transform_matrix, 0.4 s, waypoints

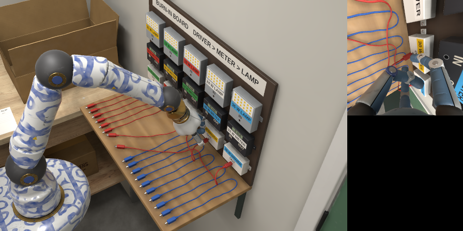R 594 -104 97, 48 0 -88, 67 -65 37, 31, tips 0 29 102, 19 10 147, -17 9 147. Base. Camera 25 -831 1053, 40 61 -68, 85 -53 2
matrix: 0.566 0.669 0.481 0.594 0.763 -0.646 0.001 -0.104 0.312 0.366 -0.877 0.097; gripper: 0.031; thumb: 0.000 0.029 0.102; index: 0.019 0.010 0.147; middle: -0.017 0.009 0.147
base: 0.000 0.000 0.000

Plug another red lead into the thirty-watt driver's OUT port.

matrix: 0.858 -0.088 0.507 0.584 -0.104 -0.995 0.003 -0.103 0.504 -0.056 -0.862 0.101; gripper: 0.029; index: 0.017 0.009 0.147; middle: -0.016 0.009 0.147
